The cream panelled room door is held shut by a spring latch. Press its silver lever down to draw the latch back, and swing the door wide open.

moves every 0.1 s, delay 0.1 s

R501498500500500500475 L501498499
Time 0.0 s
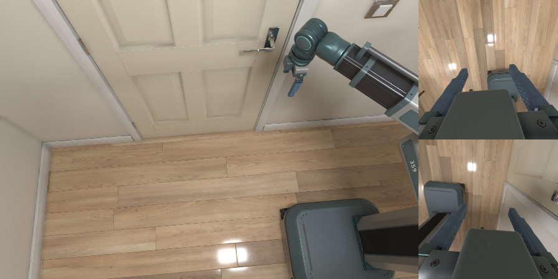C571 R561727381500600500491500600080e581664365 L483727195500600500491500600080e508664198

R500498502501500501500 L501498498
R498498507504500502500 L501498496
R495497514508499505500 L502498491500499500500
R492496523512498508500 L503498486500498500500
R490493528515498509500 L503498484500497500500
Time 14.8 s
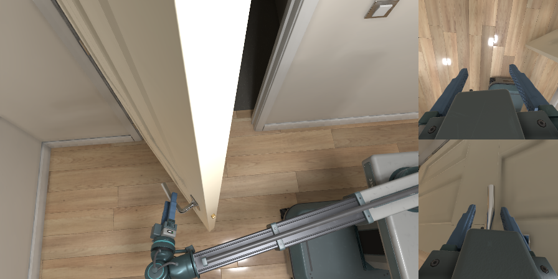C571 R465748283500541591544418537048e491722233 L489785163500600500474500597080e513722170

R531483459508488493500
R538481469509489491500
R544479479510489489500
R546478488511490488500
R547477500512492487500
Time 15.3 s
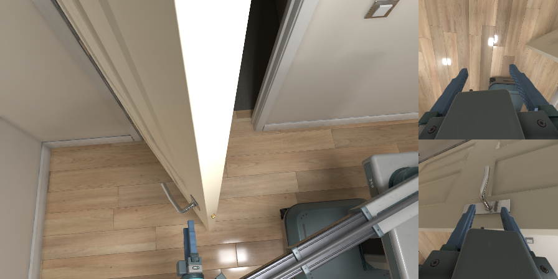C571 R484740265485528595523408531048e518722218 L489785163500600500474500597080e513722170

R546477510512493487500
R543476522513493489500
R537475532513492491500
R521474541513491495500
R504475545512489498500
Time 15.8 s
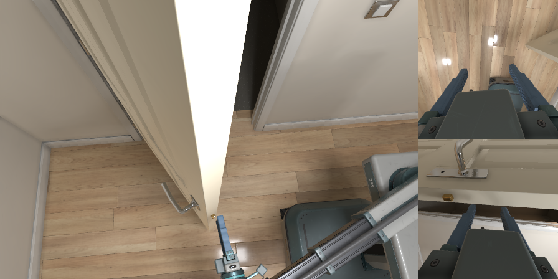C571 R505728275474509596501400510048e544722230 L489785163500600500474500597080e513722170

R490478541509489501500
R483483531507490502500
R481489513504492502500
R481494497502494501500
R478497485501495501500
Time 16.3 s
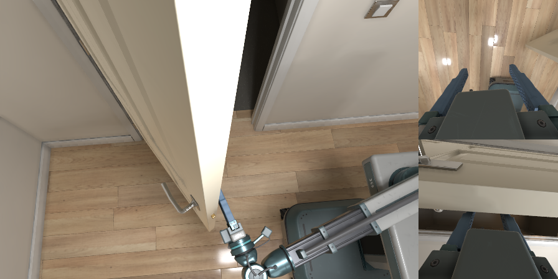C571 R499720290458497591501400497048e547722244 L489785163500600500474500597080e513722170

R472498479500494501500
R466499474500493500500
R462499472500492500500
R457498469500491500500
R454498468500490500500
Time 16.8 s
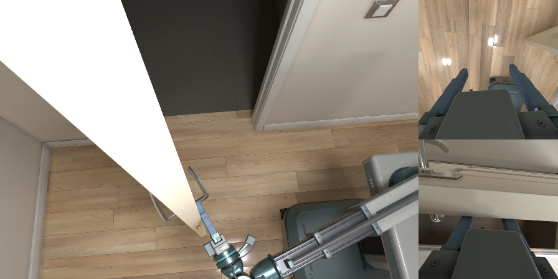C571 R481720277447496585502400497048e535722235 L489785163500600500474500597080e513722170

R451498469500489500500
R451498471500489500500
R451498474500489500500
R450498475499489500500
R449498477499489500500
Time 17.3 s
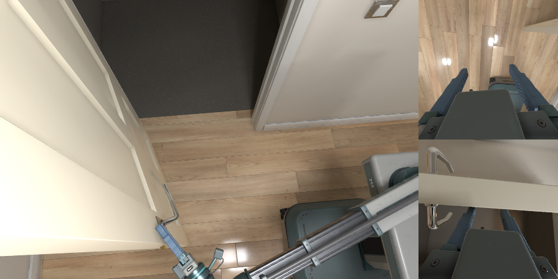C571 R455720261431496573502400497048e518722227 L489785163500600500474500597080e513722170

R450498479500489500500
R452498483500490500500
R455498485500491500500
R458497487500491500500
R461497489500492500500
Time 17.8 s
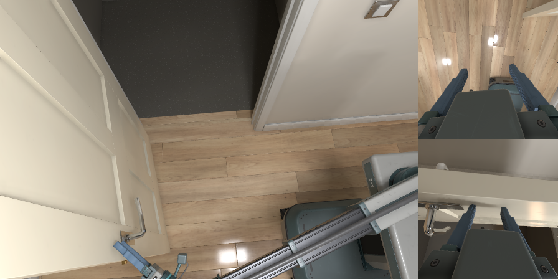C571 R428720251419496559503400498048e499722225 L489785163500600500474500597080e513722170

R465498492500493500500
R468498494500493500500
R473497495499494500500
R476497495500495500500
R480497496500496500500
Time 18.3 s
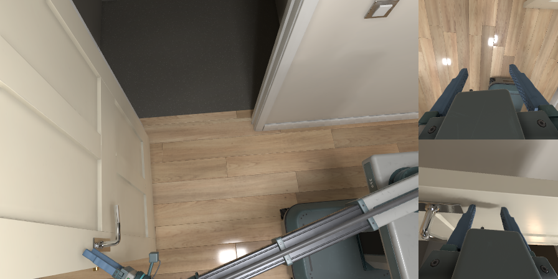C571 R410720247413496549503400498048e486722226 L489785163500600500474500597080e513722170

R483497498500497500500
R489497499500497500500
R494498500
R498498500
hold
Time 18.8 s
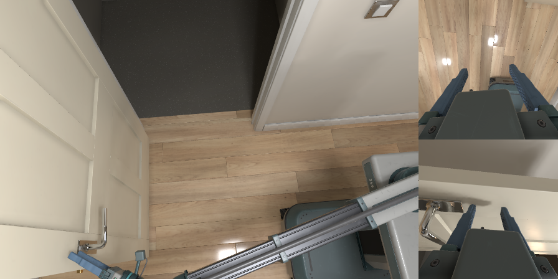C571 R403720245411496545503400498048e482722227 L489785163500600500474500597080e513722170

hold
hold
hold
hold
hold
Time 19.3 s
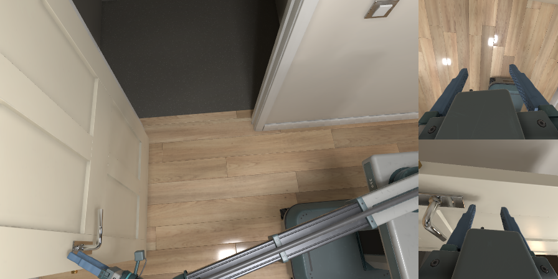C571 R403720245411496545503400498048e482722227 L489785163500600500474500597080e513722170

hold
R509497504500500500532
R518497507
R532497513
R543497517
R549497519
R547497518
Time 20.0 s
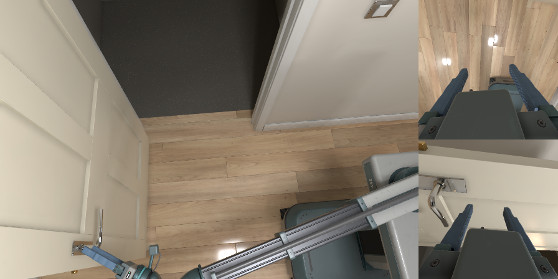C571 R418720251411496544503400498073e499722234 L489785163500600500474500597080e513722170

R535498514
R523498509
R511498505
hold
hold
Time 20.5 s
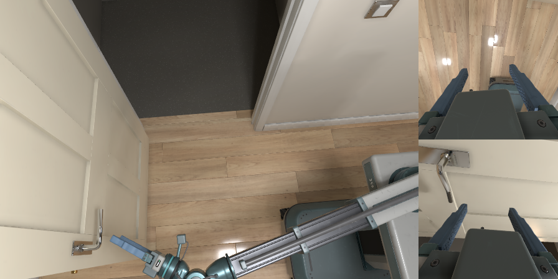C571 R431720256410496544503400498080e510722238 L489785163500600500474500597080e513722170

hold
hold
hold
hold
hold
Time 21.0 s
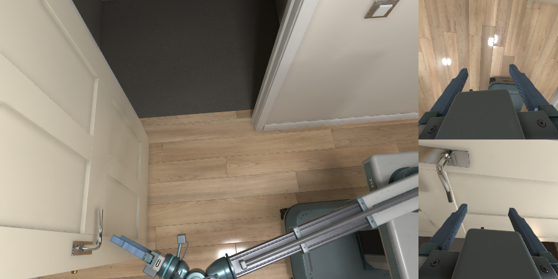C571 R431720256411496545503400498080e510722238 L489785163500600500474500597080e513722170

hold
hold
hold
hold
hold
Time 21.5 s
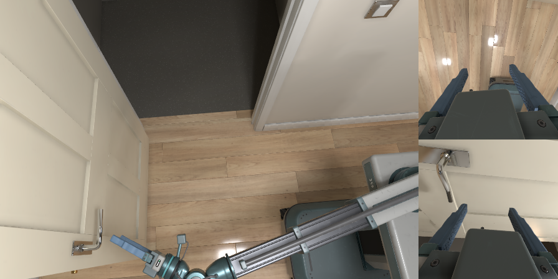C571 R431720256411496545503400498080e510722238 L489785163500600500474500597080e513722170

done
